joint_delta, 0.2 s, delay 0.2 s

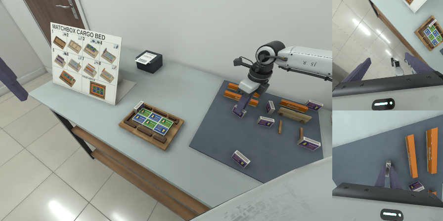R joints 79 75 -92 87 -92 77 -3, 436 -495 39, 0 0 -100, 25 -97 0, 14. L joints 123 40 -107 85 -66 98 -137, 492 239 307, 0 0 -100, 0 -100 0, 128. Torso joints 382. Base. Head -22 48. Camera 143 -30 529, 62 -25 -74, -37 -93 0

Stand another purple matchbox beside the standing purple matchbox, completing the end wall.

R532510524517505556505498 B500500500 E499500
